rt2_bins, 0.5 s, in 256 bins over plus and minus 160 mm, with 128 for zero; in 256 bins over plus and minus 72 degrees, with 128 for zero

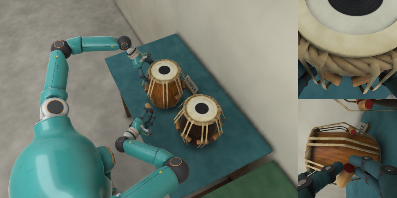R 460 156 925, 88 44 -17, -3 -29 -96, 13, tips 0 -16 146, 12 10 145, -12 18 147. L 568 351 964, 37 -40 -84, -74 -67 -1, 88, tips 0 51 145, 12 -51 146, -12 -56 146. Base. Camera 204 -412 1919, 23 53 -81, 87 -49 -7

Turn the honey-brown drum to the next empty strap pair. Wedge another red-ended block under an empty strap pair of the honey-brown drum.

0 140 131 128 129 128 122 255 128 126 128 128 130 128 128 131 129 128 128 129 128 128 128 68 128 152 129 128 101 130 128 104 129 128 128 128
